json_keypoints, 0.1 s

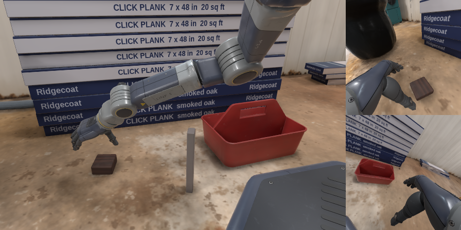R 349 -8 422, 9 21 -97, 93 34 16, 96, tips 15 -12 123, 21 106 124, 4 106 125, -13 107 122, -28 104 102. L 145 738 152, 33 25 -91, 49 -87 -6, 96, tips 15 11 123, 21 -104 125, 4 -105 125, -13 -106 122, -28 -102 104. Camera -293 186 542, 78 47 -41, 51 -86 -1
{"right": {"points": [338.3, -33.3, 538.4, 295.5, -27.5, 412.3, 403.0, 11.8, 430.9], "thumb": [14.9, -12.0, 123.1], "index": [21.1, 105.6, 124.2], "middle": [3.9, 106.3, 125.3], "ring": [-12.6, 106.7, 121.6], "little": [-28.2, 104.3, 102.2]}, "left": {"points": [106.0, 708.8, 262.0, 173.5, 687.8, 149.0, 116.9, 788.8, 155.9], "thumb": [15.0, 11.0, 123.4], "index": [21.1, -104.4, 124.7], "middle": [4.0, -105.1, 125.3], "ring": [-12.5, -105.7, 121.6], "little": [-27.8, -101.9, 103.6]}}

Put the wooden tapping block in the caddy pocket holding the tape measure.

{"right": {"points": [338.3, -33.4, 538.3, 295.5, -27.6, 412.2, 403.1, 11.7, 430.9]}, "left": {"points": [112.1, 722.0, 216.8, 183.4, 700.6, 106.3, 123.8, 800.1, 109.4], "thumb": [15.1, 10.9, 123.4], "index": [21.1, -103.6, 124.8], "ring": [-12.6, -105.9, 121.5], "little": [-28.1, -103.9, 103.1]}}
